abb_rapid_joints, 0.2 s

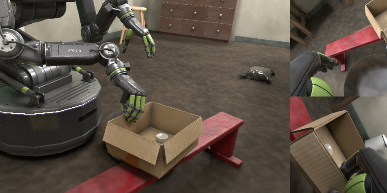R joints 25 16 -47 82 -16 -70 45, 536 -167 303, 10 -35 -93, 99 -2 12, 13, tips 17 25 124, 21 54 126, 4 52 125, -13 49 122, -27 49 109. L joints 8 5 -25 126 -7 -97 23, 411 108 443, 0 0 -100, -100 0 0, 96, tips 15 12 123, 21 -106 124, 4 -106 125, -13 -107 122, -28 -104 102. Torso joints 17. Camera 849 -821 690, -35 85 -39, 91 41 6
T_ROB_R: MoveAbsJ [25.2,16.3,-47.1,81.6,-16.1,-70.4,45.0], vmax, fine, tool0;
T_ROB_R: g_MoveTo 12.8;
T_ROB_R: Set_thumb [16.6,24.8,124.5];
T_ROB_R: Set_index [21.5,53.6,126.3];
T_ROB_R: Set_middle [4.1,51.5,125.0];
T_ROB_R: Set_ring [-12.6,49.3,121.6];
T_ROB_R: Set_little [-27.2,49.2,108.9];
T_ROB_L: MoveAbsJ [7.9,5.3,-24.6,125.6,-7.5,-96.9,23.1], vmax, fine, tool0;
T_ROB_L: g_MoveTo 96.0;
T_ROB_L: Set_thumb [15.0,12.0,123.1];
T_ROB_L: Set_index [21.1,-105.7,124.2];
T_ROB_L: Set_middle [4.0,-106.2,125.3];
T_ROB_L: Set_ring [-12.6,-106.9,121.5];
T_ROB_L: Set_little [-28.2,-104.4,102.2];
Set_torso [17.2];

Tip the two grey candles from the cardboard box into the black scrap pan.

T_ROB_R: MoveAbsJ [25.7,17.0,-46.2,85.8,-14.8,-73.8,42.8], vmax, fine, tool0;
T_ROB_R: g_MoveTo 0.0;
T_ROB_R: Set_thumb [19.3,62.1,110.1];
T_ROB_R: Set_index [19.1,30.2,114.6];
T_ROB_R: Set_middle [4.8,41.1,119.6];
T_ROB_R: Set_ring [-11.6,44.3,119.2];
T_ROB_R: Set_little [-27.1,48.8,108.8];
